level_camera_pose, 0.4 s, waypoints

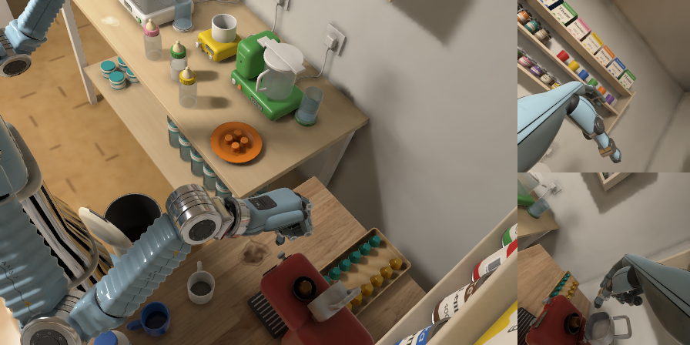R 155 703 340, 30 92 -25, 82 -11 57, 9, tips 17 65 127, 16 112 127, 6 69 81, -9 63 72, -21 61 63. L -129 476 883, 81 -2 -59, -52 43 -73, 108, tips 16 -23 126, 25 -155 127, 7 -155 127, -11 -156 122, -28 -156 103. Camera 1994, 11 83 55, 99 -13 0
R539676335530592475582489557009t500500500i500500500m500500500r500500500l500500500 L468619471581498441448543427108t500500500i500500500m500500500r500500500l500500500

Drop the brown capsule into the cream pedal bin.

R551699323529588463579500561009t499501500i499500500m500499500r500499500l501500500
